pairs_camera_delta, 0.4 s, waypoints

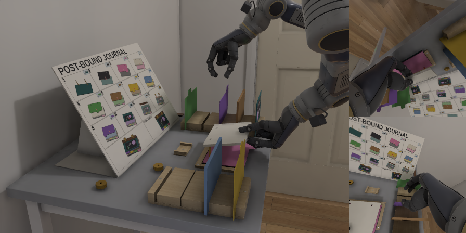R 138 -131 999, -16 99 6, -82 -17 55, 26, tips 15 26 124, 23 68 125, 6 67 125, -10 40 66, -21 39 59. L 182 44 868, -94 -1 33, -15 -88 -44, 1, tips 14 -38 125, 25 -52 126, 7 -55 125, -10 -43 56, -22 -42 51. Base. Camera 414, -3 -94 -34

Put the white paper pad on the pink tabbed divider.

R: position x=+0 y=+0 z=+0 grip=+1 thumb thumb_x=+0 thumb_y=+0 thumb_z=+0 index index_x=+0 index_y=+0 index_z=+0 middle middle_x=+0 middle_y=+0 middle_z=+0 ring ring_x=+0 ring_y=+0 ring_z=+0 little little_x=+0 little_y=+0 little_z=+0 | L: position x=+0 y=+9 z=+3 rotation rx=+0.0 ry=+0.0 rz=+0.1 grip=-1 thumb thumb_x=+4 thumb_y=-18 thumb_z=-7 index index_x=-3 index_y=+10 index_z=-4 middle middle_x=-1 middle_y=+7 middle_z=-3 ring ring_x=+0 ring_y=+0 ring_z=+0 little little_x=+0 little_y=+0 little_z=+0 | base forward=+0 left=+0 turn_left=+0.0
